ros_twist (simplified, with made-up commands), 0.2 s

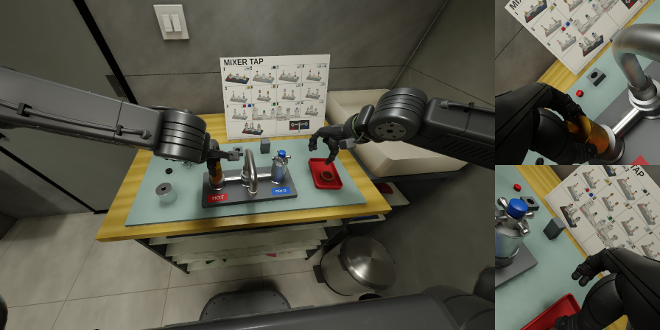R 450 -252 113, 0 0 -100, 96 29 0, 49, tips 12 8 105, 20 70 106, 6 70 105, -8 34 56, -18 33 50. L 436 51 106, 0 0 -100, -100 9 0, 29, tips 13 -17 105, 20 -58 106, 5 -58 105, -9 -35 48, -18 -34 44. Base. Head -6 48. Camera 132 -9 445, 67 -7 -74, -10 -99 0

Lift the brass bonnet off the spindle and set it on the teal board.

right_twist: {linear: {x: 0.000, y: 0.000, z: 0.000}, angular: {x: 0.00, y: 0.00, z: 0.00}}
right_gripper: {position: 0.049}
right_thumb: {thumb_x: 0.000, thumb_y: 0.000, thumb_z: 0.000}
right_index: {index_x: 0.000, index_y: 0.000, index_z: 0.000}
right_middle: {middle_x: 0.000, middle_y: 0.000, middle_z: 0.000}
right_ring: {ring_x: 0.000, ring_y: 0.000, ring_z: 0.000}
right_little: {little_x: 0.000, little_y: 0.000, little_z: 0.000}
left_twist: {linear: {x: 0.000, y: 0.000, z: 0.000}, angular: {x: 0.00, y: 0.00, z: 0.00}}
left_gripper: {position: 0.013}
left_thumb: {thumb_x: -0.005, thumb_y: -0.002, thumb_z: -0.004}
left_index: {index_x: 0.000, index_y: 0.000, index_z: 0.000}
left_middle: {middle_x: 0.000, middle_y: 0.000, middle_z: 0.000}
left_ring: {ring_x: 0.000, ring_y: 0.000, ring_z: 0.000}
left_little: {little_x: 0.000, little_y: 0.000, little_z: 0.000}
cmd_vel: {linear: {x: 0.000, y: 0.000}, angular: {z: 0.00}}
head: {pan: 0.00, tilt: 0.00}
